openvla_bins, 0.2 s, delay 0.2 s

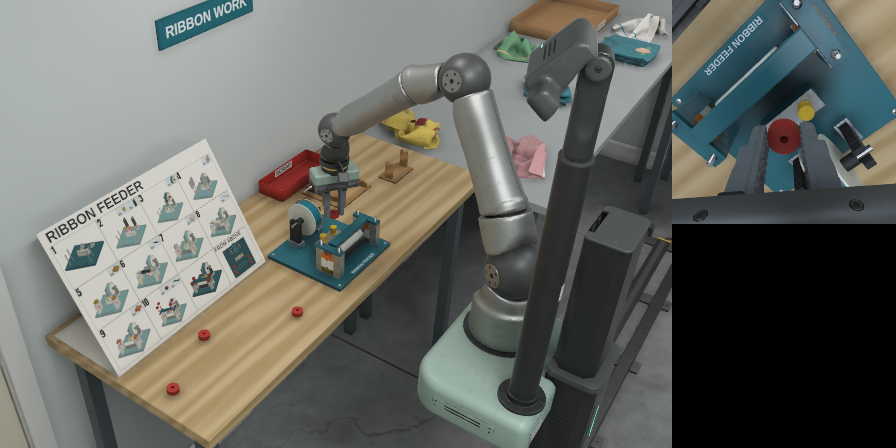R -5 -33 1822, -1 81 58, -95 17 -26, 24. Base. Camera 1174, 1 -81 -58

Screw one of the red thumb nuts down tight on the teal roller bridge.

143 127 146 128 112 117 43 128 128 128
